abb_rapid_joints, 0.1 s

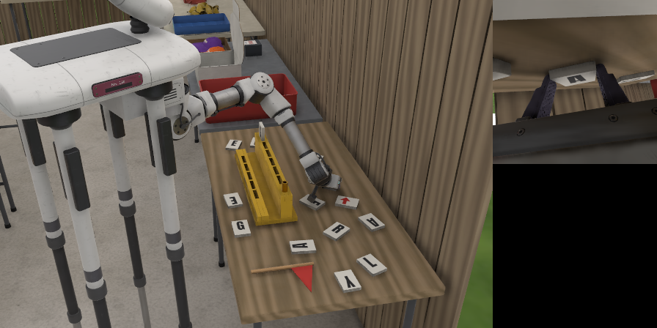R joints -4 96 133 96 133 76 43, 794 -199 18, 68 31 -66, -41 91 -1, 55. Torso joints 677. Base. Camera -525 -1329 1120, 54 67 -51, 77 -63 -2
MoveAbsJ [-3.5,95.9,132.7,95.9,132.6,76.4,43.3], vmax, fine, tool0;
g_MoveTo 54.8;
Set_torso [676.6];
Set_base [0.0,0.0,0.0];

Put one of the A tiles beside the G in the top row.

MoveAbsJ [-7.4,98.8,130.3,100.8,132.5,76.7,39.2], vmax, fine, tool0;
g_MoveTo 44.9;
Set_base [0.0,0.1,0.0];
